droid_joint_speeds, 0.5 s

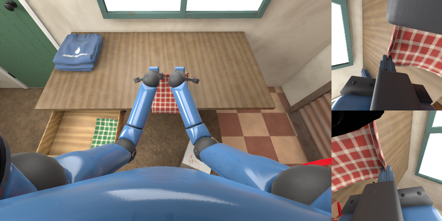R joints -23 21 86 -30 -66 -62, 692 -65 948, 76 -17 -63, 64 3 77, 3. L joints -17 17 93 -14 -62 -71, 685 84 949, 77 0 -64, -64 -3 -77, 3. Torso joints 688. Base. Camera 95 3 1595, 47 2 -88, 4 -100 0

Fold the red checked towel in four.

[0.01, 0.05, -0.08, 0.00, 0.03, 0.00, 0.97, 0.01, 0.05, -0.07, 0.01, 0.03, -0.01, 1.00, 0.000, 0.000, 0.000, 0.000]
